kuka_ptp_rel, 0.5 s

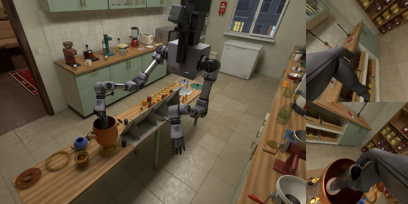R joints 46 6 66 30 -84 -41, 678 -252 342, 0 -1 -100, 74 67 0, 46, tips 17 15 124, 23 77 125, 5 77 125, -11 40 62, -27 38 56. L joints 14 5 112 153 88 -158, 540 286 319, 4 25 -97, -83 -53 -17, 96, tips 15 12 123, 26 -105 124, 5 -106 125, -16 -106 122, -40 -102 103. Torso joints 610. Base. Camera 1188 607 1117, -65 -52 -55, -64 77 4

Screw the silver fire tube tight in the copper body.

R: PTP_REL {A1 3.04, A2 0.89, A3 -5.20, A4 4.27, A5 -2.34, A6 -9.02}
R: GRIP(31.8)
R: SET_ring({ring_x -0.1, ring_y 1.0, ring_z -2.8})
R: SET_little({little_x 0.0, little_y 1.0, little_z -2.8})
L: PTP_REL {A1 0.02, A2 -0.06, A3 -0.01, A4 -0.04, A5 -0.01, A6 -0.01}
